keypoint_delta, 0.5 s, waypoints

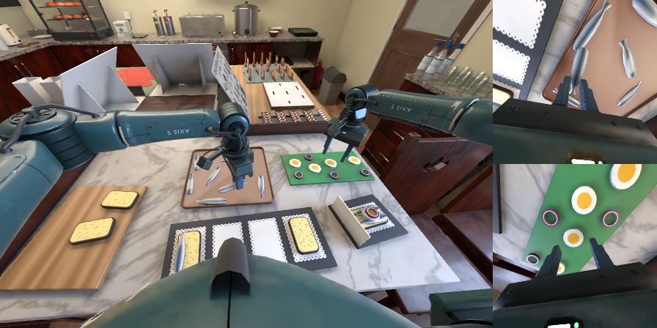R 314 414 462, 0 100 0, -76 1 65, 54. L -26 404 327, 1 100 1, -41 0 91, 19. Base. Camera 468, 0 71 71, 100 0 0

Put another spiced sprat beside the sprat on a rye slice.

R500500500 L433499397484500473517499523 B500500500
